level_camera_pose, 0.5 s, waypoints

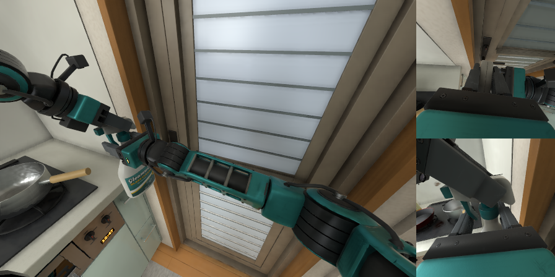R -258 241 350, -88 9 47, 47 -1 88, 55. L -236 188 356, 33 71 62, 88 0 -47, 28. Camera 477, 0 55 83, 100 0 0
R435560338412509547547499588055 L441547339533571562588500453028

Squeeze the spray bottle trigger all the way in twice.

R435560336412509547548500588076 L441547338533571562588500453000
